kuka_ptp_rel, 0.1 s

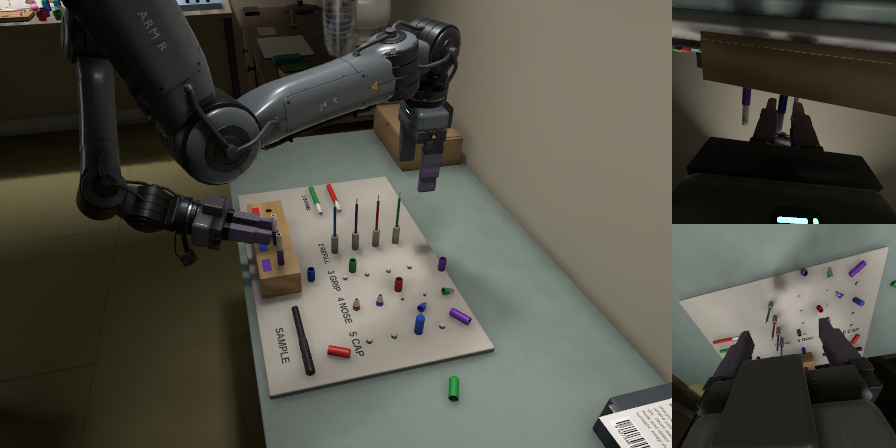R joints 12 -6 -25 87 -2 -100 28, 462 -38 983, 0 0 -100, 0 -100 0, 94. L joints -19 3 -74 56 70 20 29, 194 -11 867, 95 -20 -23, 21 98 2, 23. Torso joints 638. Base. Camera 176 -724 1409, 17 78 -60, 98 -20 0

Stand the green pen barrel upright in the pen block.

R: PTP_REL {A1 0.02, A2 0.08, A3 0.11, A4 0.07, A5 -0.04, A6 -0.06, A7 -0.08}
L: PTP_REL {A1 0.01, A2 4.50, A3 -1.34, A4 8.70, A5 -0.87, A6 -8.05, A7 -9.23}
